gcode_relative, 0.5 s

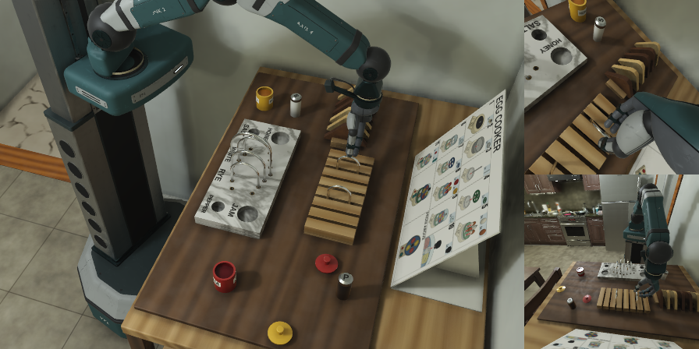R 647 169 105, 19 -57 -80, -25 76 -60, 18, tips 15 30 124, 21 64 125, 4 64 125. Base. Camera 1046 -739 1066, -40 55 -73, 81 59 0

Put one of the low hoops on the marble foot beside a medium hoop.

G91 G1 X1.5 Y-4.2 Z-13.9 A0.0 B0.0 C0.0 S7.1
M100 (thumb) -0.1 6.4 0.3
M100 (index) 0.0 -5.7 0.1
M100 (middle) 0.0 -7.2 0.1
